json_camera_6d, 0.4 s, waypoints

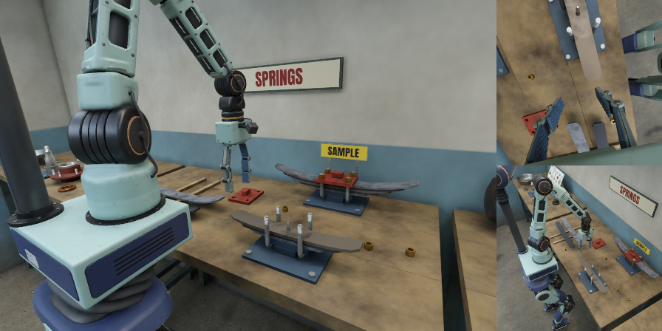R -32 46 791, 6 96 28, -56 27 -78, 75. Base. Camera 431, -6 -96 -29
{"arm": {"position": [-0.032, 0.046, 0.791], "rotation": [0.824, 0.112, -0.556, -0.563, 0.268, -0.782], "gripper": 0.075}, "base": [0.000, 0.000, 0.000]}

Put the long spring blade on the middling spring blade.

{"arm": {"position": [-0.147, 0.039, 0.879], "rotation": [0.820, 0.122, -0.560, -0.570, 0.271, -0.776], "gripper": 0.075}, "base": [0.000, 0.000, 0.000]}
